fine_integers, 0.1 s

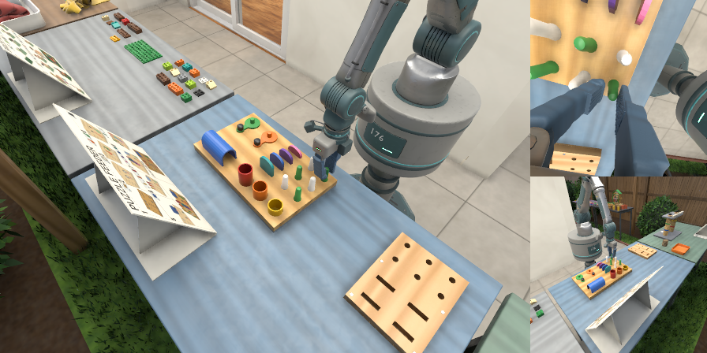R 441 -7 74, -5 2 -100, -100 -1 5, 23. Base. Camera 948 294 729, -42 -47 -78, -76 65 1
44052,-729,7434,22225,-21911,-735,2300,0,0,0

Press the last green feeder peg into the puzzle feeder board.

44033,-735,9528,22221,-21884,-733,2300,-25,-4,0
